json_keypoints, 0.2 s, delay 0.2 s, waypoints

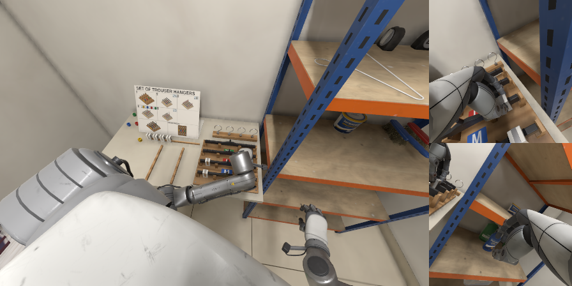R 447 -187 922, 49 5 -87, 87 7 49, 26, tips 15 30 134, 25 71 135, 6 72 136, -11 72 131. L 545 107 928, 11 -18 -98, -92 -39 -3, 18, tips 16 -34 134, 25 -68 135, 7 -67 135, -11 -47 60. Base. Head 33 51. Camera 118 40 1593, 53 34 -78, 55 -84 0
{"right": {"points": [388.1, -193.1, 1026.3, 427.3, -189.1, 910.6, 466.8, -185.9, 933.1], "thumb": [15.1, 29.6, 134.1], "index": [25.1, 71.2, 135.3], "middle": [6.5, 71.6, 135.5], "ring": [-11.1, 72.1, 131.2]}, "left": {"points": [531.8, 129.1, 1044.9, 527.6, 99.6, 927.2, 562.4, 114.4, 928.3], "thumb": [15.8, -33.6, 133.8], "index": [25.4, -68.0, 135.3], "middle": [6.8, -67.3, 135.4], "ring": [-10.9, -46.6, 60.4]}, "base": [0.0, 0.0, 0.000], "head": [0.577, 0.888]}

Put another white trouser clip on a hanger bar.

{"right": {"points": [388.1, -192.7, 1026.3, 427.2, -188.6, 910.7, 466.8, -185.3, 933.2], "thumb": [15.3, 30.1, 134.2], "middle": [6.4, 71.1, 134.6]}, "left": {"points": [532.1, 129.4, 1039.1, 535.1, 102.6, 921.6, 555.9, 111.5, 922.3], "thumb": [13.7, -40.4, 132.2], "index": [25.2, -65.0, 134.3], "middle": [6.8, -63.2, 134.4], "ring": [-10.9, -46.6, 61.3]}, "head": [0.577, 0.882]}
